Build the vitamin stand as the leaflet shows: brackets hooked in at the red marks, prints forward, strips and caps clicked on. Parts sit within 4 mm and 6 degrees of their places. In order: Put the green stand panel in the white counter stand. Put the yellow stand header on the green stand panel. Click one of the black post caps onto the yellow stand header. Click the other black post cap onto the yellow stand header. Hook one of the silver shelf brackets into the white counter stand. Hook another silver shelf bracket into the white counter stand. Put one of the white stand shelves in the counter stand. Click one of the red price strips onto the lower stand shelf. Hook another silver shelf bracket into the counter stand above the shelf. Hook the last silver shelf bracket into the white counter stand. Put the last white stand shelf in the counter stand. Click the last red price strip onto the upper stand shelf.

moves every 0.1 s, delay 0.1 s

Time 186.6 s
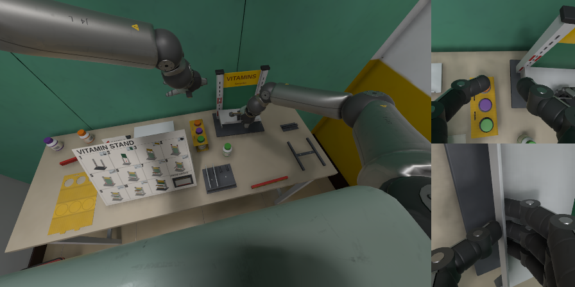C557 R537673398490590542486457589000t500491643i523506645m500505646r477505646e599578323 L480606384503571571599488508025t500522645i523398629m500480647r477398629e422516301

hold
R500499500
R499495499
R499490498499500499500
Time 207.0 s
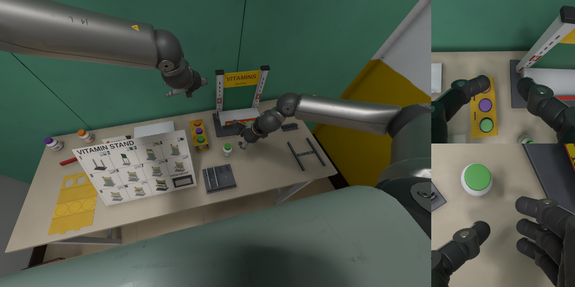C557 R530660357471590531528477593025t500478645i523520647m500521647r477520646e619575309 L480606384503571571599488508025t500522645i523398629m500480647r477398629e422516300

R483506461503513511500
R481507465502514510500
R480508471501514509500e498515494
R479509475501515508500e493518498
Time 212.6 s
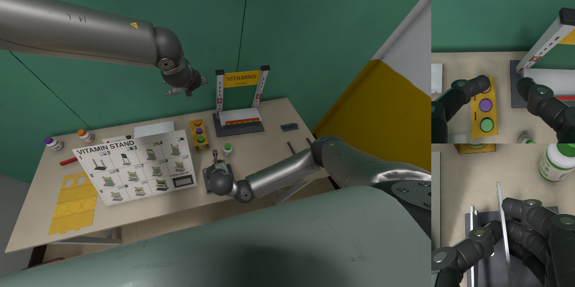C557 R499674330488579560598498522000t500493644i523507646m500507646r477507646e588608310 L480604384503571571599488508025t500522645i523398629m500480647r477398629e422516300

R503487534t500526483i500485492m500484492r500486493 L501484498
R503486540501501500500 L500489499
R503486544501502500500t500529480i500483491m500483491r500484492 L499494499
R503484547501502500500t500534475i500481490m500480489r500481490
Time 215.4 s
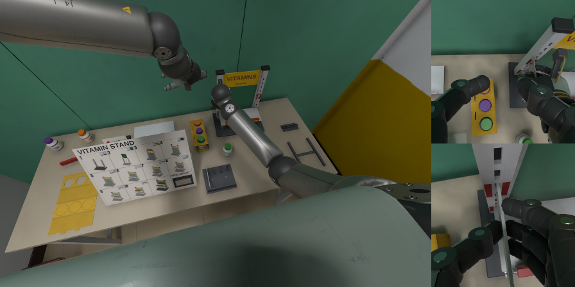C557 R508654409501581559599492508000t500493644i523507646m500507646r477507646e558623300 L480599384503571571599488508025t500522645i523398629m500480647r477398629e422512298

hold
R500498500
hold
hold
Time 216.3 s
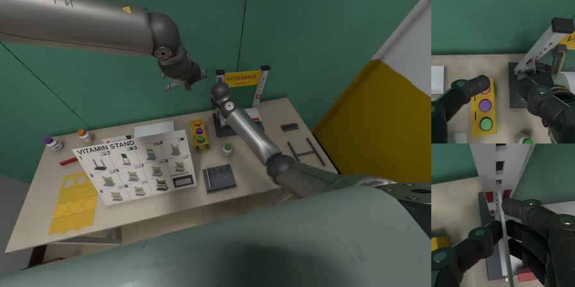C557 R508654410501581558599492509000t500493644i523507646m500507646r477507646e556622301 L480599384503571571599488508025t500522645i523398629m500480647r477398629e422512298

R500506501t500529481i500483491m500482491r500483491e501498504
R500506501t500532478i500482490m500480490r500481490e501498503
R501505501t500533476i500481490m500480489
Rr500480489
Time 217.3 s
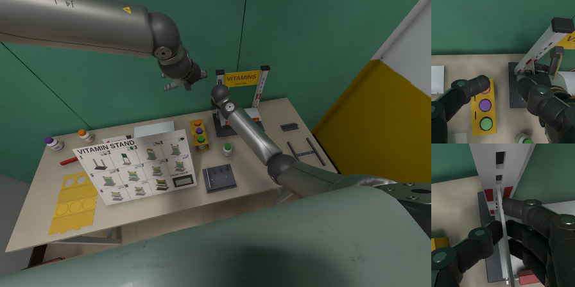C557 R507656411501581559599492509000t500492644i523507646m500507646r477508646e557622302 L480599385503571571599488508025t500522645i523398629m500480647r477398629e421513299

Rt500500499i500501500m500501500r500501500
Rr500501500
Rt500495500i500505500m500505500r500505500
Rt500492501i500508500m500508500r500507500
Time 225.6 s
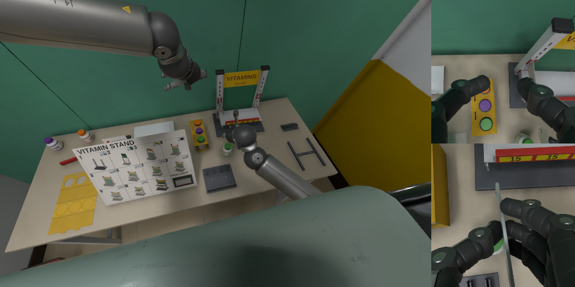C557 R523653365493578562599497515000t500493643i523507646m500507646r477507646e588631268 L480599385503571571599488508025t500522645i523398629m500480647r477398629e421512299

R529494537501502499500
R530496538501502499500
R531497538501502498500t500532477r500479489
R531498538501503498500
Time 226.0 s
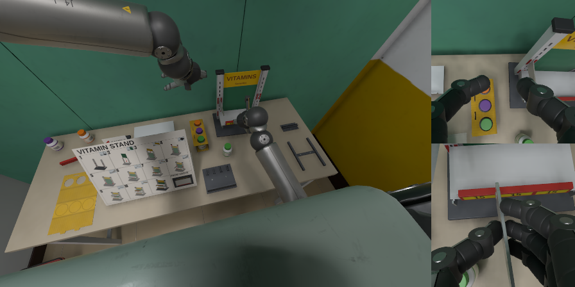C557 R536650382496578563599495512000t500493643i523507646m500507646r477507646e570636266 L480599384503571571599488508025t500522645i523398629m500480647r477398629e421512299

R531498539502503499500
R531498537501502499500e491492528
R531497537501502499500e497490531
R531496536501502498500e499488532
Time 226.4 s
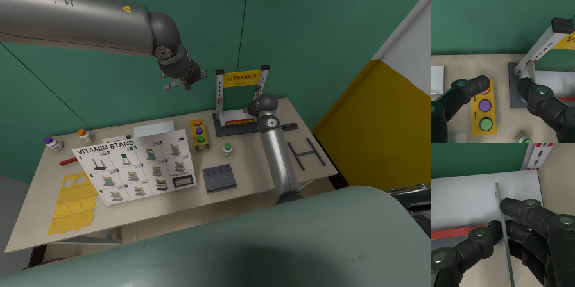C557 R550651398500578563599493509000t500493643i523507646m500507646r477507646e563634276 L480599384503571571599488508025t500522645i523398629m500480647r477398629e421512298

R524498528501502499500e500489526
R517498519501502499500e502491519
R509498509e502495511
hold
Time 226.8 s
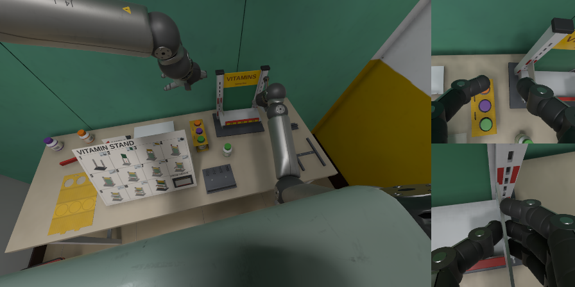C557 R561651411503577564599491507000t500493643i523507646m500507646r477507646e562630287 L480599384503571571599488508025t500522645i523398629m500480647r477398629e421512298

hold
hold
hold
hold
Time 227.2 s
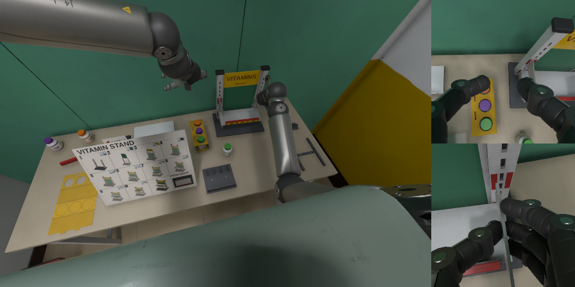C557 R562650412503577564599491506000t500493643i523507646m500507646r477507646e563630288 L480599384503571571599488508025t500522645i523398629m500480647r477398629e421512298

R501501502498500500500
R503502504496501499500
R503503506496501499500
R503505506497500500500
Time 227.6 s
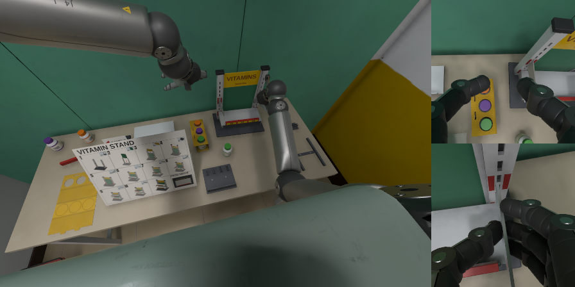C557 R562652414504579561599490506000t500493643i523507646m500507646r477507646e563629290 L480599384503571571599488508025t500522645i523398629m500480647r477398629e421512298

R501504505498500500500
R499503504
R499501503
R499501502
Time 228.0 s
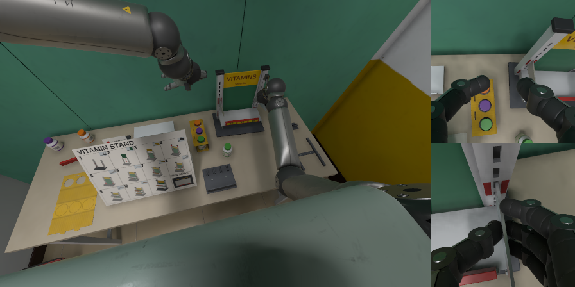C557 R563654417504581559599491506000t500493643i523506646m500507646r477507646e563627294 L480599384503571571599488508025t500522645i523398629m500480647r477398629e421512298

R499501503
R499500503t500532478m500480489
R499500503
hold
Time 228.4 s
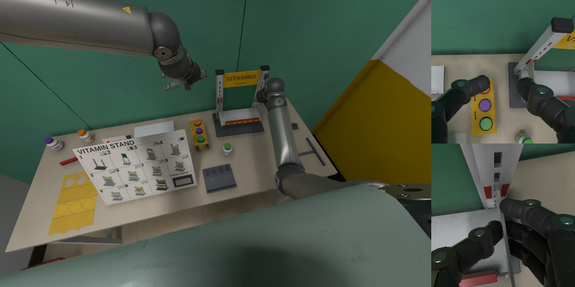C557 R563654418504580559599491506000t500493643i523506646m500507646r477507646e563626295 L480599385503571571599488508025t500522645i523398629m500480647r477398629e421513299

hold
hold
R499500499
R499501502
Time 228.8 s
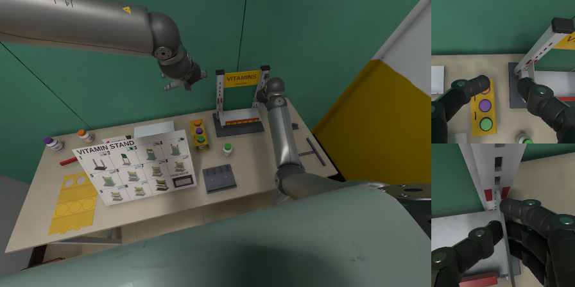C557 R563654418504580559599490506000t500493643i523506646m500507646r477507646e563626295 L480599384503571571599488508025t500522645i523398629m500480647r477398629e421512298

R499502503
R499502502
R499503502
R499505502
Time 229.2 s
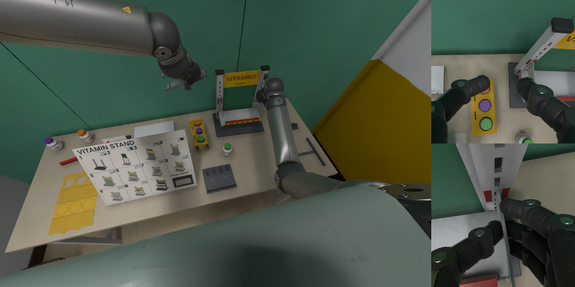C557 R562655419504581559599491506000t500493643i523506646m500507646r477507646e563626296 L480599384503571571599488508025t500522645i523398629m500480647r477398629e421512299

R499506501
R499506501t500531478r500478487
hold
hold
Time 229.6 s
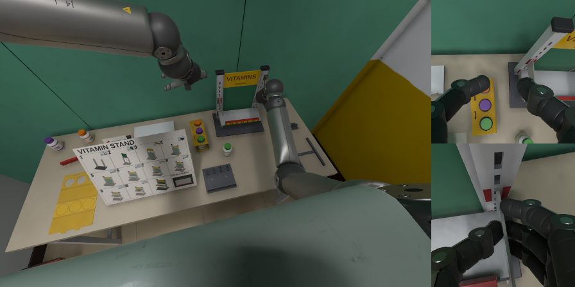C557 R563656420504580560599490506000t500493643i523506645m500507646r477507646e563626296 L480599385503571571599488508025t500522645i523398629m500480647r477398629e421513300

hold
Lt500507503i500504503m500492502r500504503
Lt500525505i500513509m500476504r500512509
Lt500539503i500522514m500458502r500522514
Lt500543498i500523513m500456498r500523514
Lm500469496r500517509
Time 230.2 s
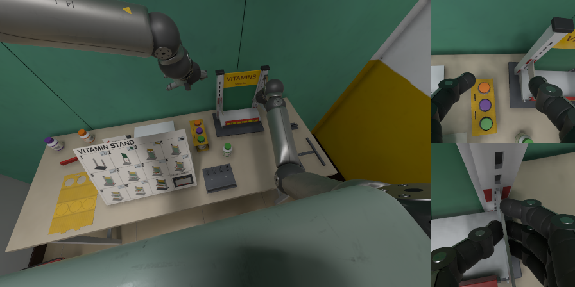C557 R563656420504580560599490506000t500493643i523506645m500507646r477507646e563626296 L480599385503571571599488508066t500541650i523410638m500457651r477409637e421513300

Lt500521495
hold
Lm500498499
Rt500524485i500485493m500485492r500483491 L499500500500499500500t500501499i500503500m500501499r500503500
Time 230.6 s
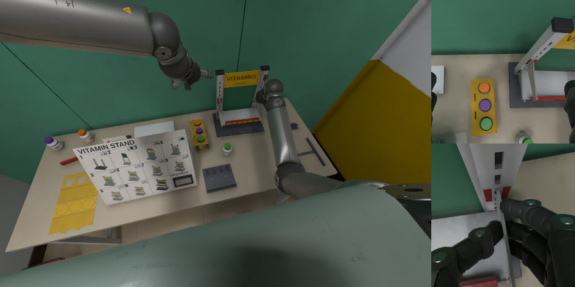C557 R563656420504580560599490506000t500493643i523506645m500507646r477507646e563626296 L480599385503571571599488508126t500572646i523425646m500427647r477425646e421513300

Rt500508496i500495498m500495498r500494497 L497501499500497498500t500496499i500506500m500505499r500506500
Rt500499500i500500501m500501500r500501500 L495502498499495495500t500492500i500509500m500508500r500508500
Rt500499500i500501500m500501500 L490503497498491492500t500490500i500510500m500509500r500509500
Rt500499500m500501500 L485504496498488489500t500490500i500510500m500510500r500510500
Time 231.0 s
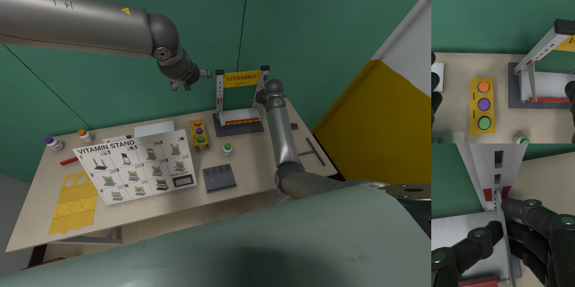C557 R562656420504580560599490506000t500492643i523508646m500508646r477508646e563626296 L479599384502571570598485512120t500570645i523432647m500432647r477432647e420513299

Rt500499500i500500499r500501500 L484505494498487488500t500492500i500510500m500510500r500511500
Rt500498500i500502500m500502500r500503500 L483505491498487487500t500494500i500511500m500511500r500511500
R499496497t500493500i500507500m500506500r500507500 L483504491498486487500t500494499i500511500m500511500r500511500
R500495497t500492501i500507500 L483504492498486488500t500494499i500511500m500511500r500511500
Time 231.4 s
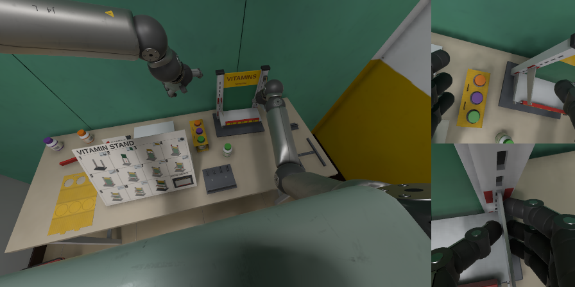C557 R562657419504581559599491506002t500490644i523509646m500510646r477510647e563626295 L473602382502573568590469531097t500560646i523445647m500445647r477445647e413516297

R500493496501500500500t500494501r500504500 L483506493498486488500t500493499i500511500m500511500r500511500
R500490496 L483506494498486488500t500492500i500512500m500511500r500512500
R500486494m500501501 L483505494498486488500t500491500i500512500m500512500r500512500
R500480491 L482505493498486488500t500490500i500512500m500512500r500512500
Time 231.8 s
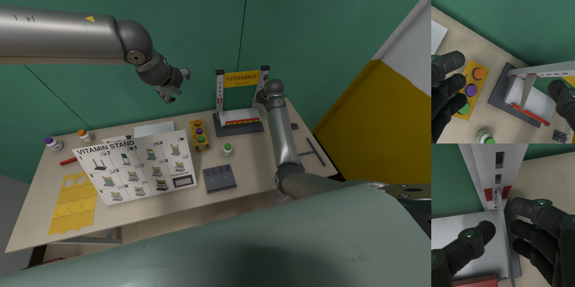C557 R563655418504580559599491506014t500483644i523516646m500515646r477516647e563626295 L465604379501575566574454550077t500553645i523458647m500458647r477458647e406520295

R500477488m500501500 L481505493498486488500t500490500i500512500m500512500r500512500e485507494
R498477487500498499500 L482505493498486488500t500490500i500512500m500512500r500512500
R493483486501494497500 L482506492498486488500t500490500i500512500m500512500r500512500
R487491485501490496500 L482506493498486488500t500489500i500505500m500506500r500505500
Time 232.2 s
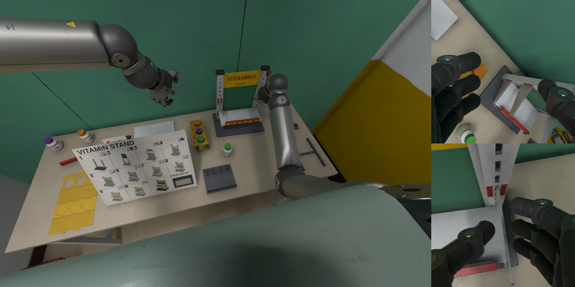C557 R563646414504580560599490507015t500483644i523516646m500516646r477516647e563627293 L458607377501577564551444566052t500542645i523472647m500472647r477472647e399523292

R482496484500486494500 L481505494498486488500t500488500i500505500m500505500r500505500
R479498484500484493500 L481506493498486488500t500488500
R479499484501484493500 L481506492499486488500t500488500
R479500483501484493500 L481505493499485488500t500495499i500503499m500504499r500504499
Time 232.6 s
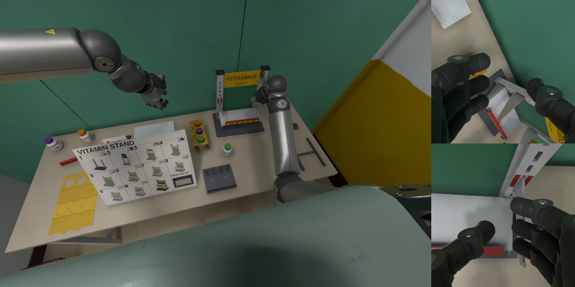C557 R556644408499579561595481526015t500483644i523516646m500516646r477516647e561630288 L450610374501578562525440576032t500530645i523480647m500480647r477480647e391528288

R479499483501484493500 L481505493499485488500t500485495i500509497m500509497r500509497
R480499484502484493500 L481506493499486489500t500498500i500500501m500500499r500500501
R480500484502483493500 L480506493498486489500t500496499i500501500m500501500r500500501
R479500484502483493500 L480506492498486488500t500502502i500496501m500496501r500496501
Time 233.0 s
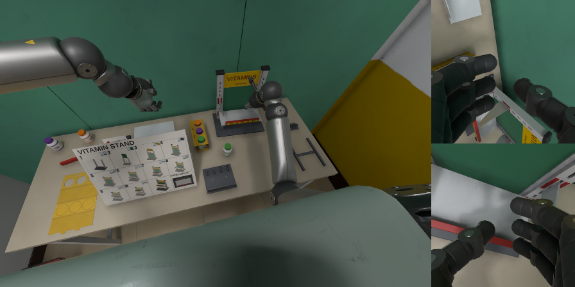C557 R547643401493578562583470547015t500483644i523516646m500516646r477516647e558633282 L441613372502579561496439579015t500519643i523485645m500485645r477485645e384533283

R480500484502484493500 L479506492499486488500m500497501e486508486
R479500483503484493500 L479506492499486488500
R480501483503484492500 L479505493499485488500
R480502484503485492500e503502491 L479506492499485488500
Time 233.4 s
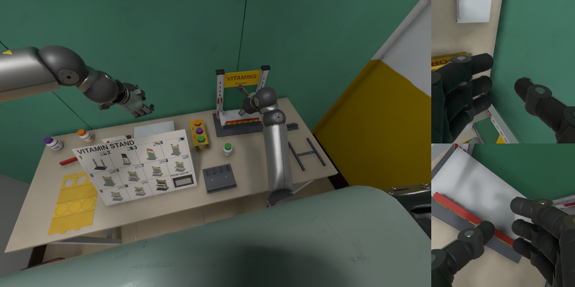C557 R538643394487577563565459564015t500483644i523516646m500516646r477516647e555634276 L432615369503580560468444577021t500520645i523482646m500482646r477482646e377536277

R481504484503485493500e504502491 L479506492499486488500
R481505484504484493500 L478506492499486488500
R481505484504484493500 L477507492499486488500
R481505484504484493500 L477507492500486488500
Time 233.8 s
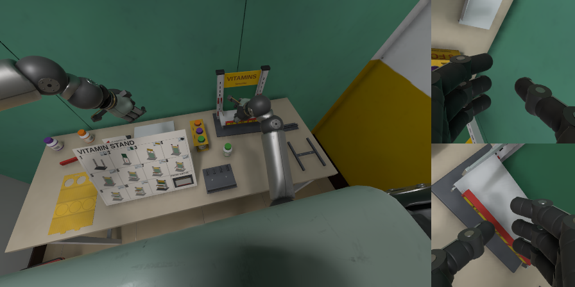C557 R527646387481575563540447575015t500483644i523516646m500516646r477516647e558636269 L421619365505581559439455566022t500521645i523481646m500481646r477481646e369542266

R481505484504485493500 L477506492500486488500
R481505484505485492500 L476506491500486488500
R481504484505485492500 L477506491500486488500
R482505485505485493500 L477507492500486488500
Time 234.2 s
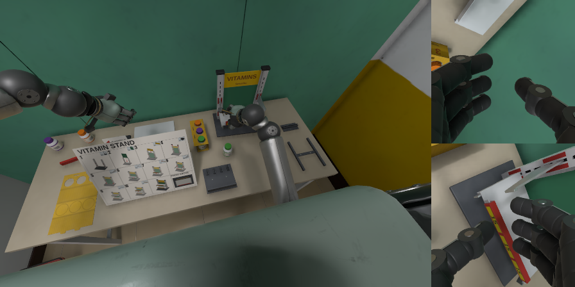C557 R519647381476573563518439577015t500483644i523516646m500516646r477516647e563637267 L412622363507580560422467553022t500521645i523481646m500481646r477481646e365546259

R482505485505484493500 L476507492500487488500
R483505485505485493500 L476506492500487488500e493505482
R486504487504489495500 L476507491500486487500e494505481
R492502491503493497500 L477506491500487487500e495505481
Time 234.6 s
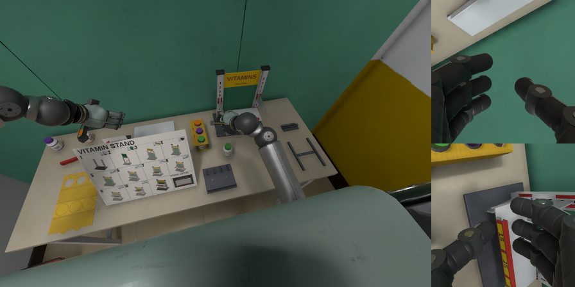C557 R511650375470572563493432573015t500483644i523516646m500516646r477516647e571636265 L401626359509579561408483534022t500521645i523481646m500481646r477481646e362549250

R496501495 L477506490500487487500
L477505491500487487500
L479506491500487487500
L480505492500487487500
